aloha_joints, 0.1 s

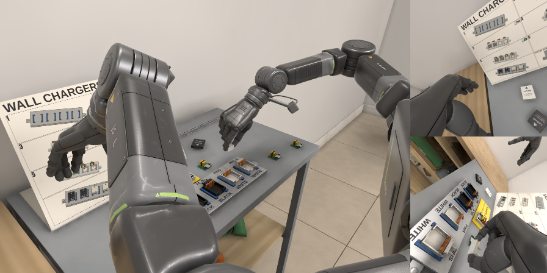R joints 121 64 -115 117 103 -38 -31, 478 -189 74, 29 0 -96, 28 96 8, 15, tips 15 24 124, 15 64 125, 7 44 65, -10 42 58, -22 41 52. L joints 115 50 -85 97 77 -82 48, 567 238 209, 0 0 -100, -100 0 0, 96, tips 15 12 123, 21 -106 124, 4 -106 125, -13 -107 122, -28 -104 102. Torso joints 208. Base. Camera 232 551 525, 36 -80 -48, -91 -42 3
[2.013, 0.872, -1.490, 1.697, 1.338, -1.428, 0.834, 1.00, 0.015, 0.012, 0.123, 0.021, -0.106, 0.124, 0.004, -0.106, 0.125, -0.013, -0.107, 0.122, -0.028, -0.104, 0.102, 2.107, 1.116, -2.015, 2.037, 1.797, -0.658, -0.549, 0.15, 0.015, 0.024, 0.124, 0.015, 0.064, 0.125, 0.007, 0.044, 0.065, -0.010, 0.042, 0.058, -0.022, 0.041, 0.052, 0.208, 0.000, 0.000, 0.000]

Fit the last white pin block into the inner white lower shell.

[2.015, 0.872, -1.489, 1.697, 1.339, -1.429, 0.834, 1.00, 0.015, 0.012, 0.123, 0.021, -0.106, 0.124, 0.004, -0.106, 0.125, -0.013, -0.107, 0.122, -0.028, -0.104, 0.102, 2.139, 0.990, -2.070, 2.112, 1.594, -0.557, -0.237, 0.00, 0.016, 0.032, 0.123, 0.016, 0.057, 0.123, 0.007, 0.044, 0.065, -0.011, 0.042, 0.057, -0.021, 0.041, 0.052, 0.208, 0.000, 0.000, 0.000]
